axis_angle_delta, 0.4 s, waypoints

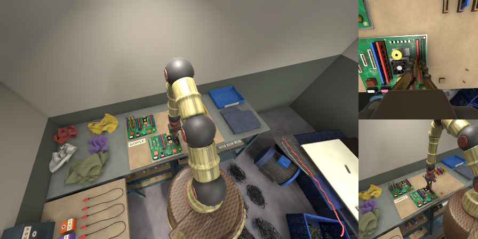R 474 -167 63, 0 0 -100, -36 -93 0, 4. Base. Camera 36 143 1044, 46 -37 -81, -63 -78 0

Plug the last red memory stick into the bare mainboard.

position: 0.0 0.0 0.2; rotation: 0.94 0.34 0.01 0.2; gripper: 1.9
base: 0.0 0.0 0.0
